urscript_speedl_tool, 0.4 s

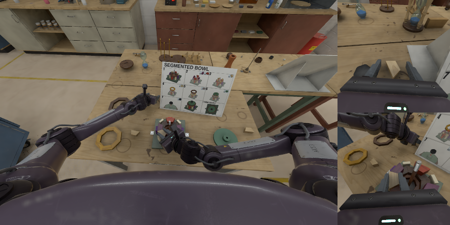R -33 544 238, -54 57 62, 75 0 66, 26. L -112 614 560, 24 56 80, 96 0 -29, 70. Base. Head 0 56. Camera 643, 0 83 56, 100 0 0

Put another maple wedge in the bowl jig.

speedl(in_tool([-0.018, -0.003, 0.012, 0.00, 0.00, 0.00]), a=5) # right
rq_move(255) # right
speedl(in_tool([-0.006, 0.001, 0.004, -0.01, 0.00, -0.02]), a=5) # left
rq_move(253) # left
set_base([0.000, 0.000, 0.000])
set_head([0.00, 0.00])
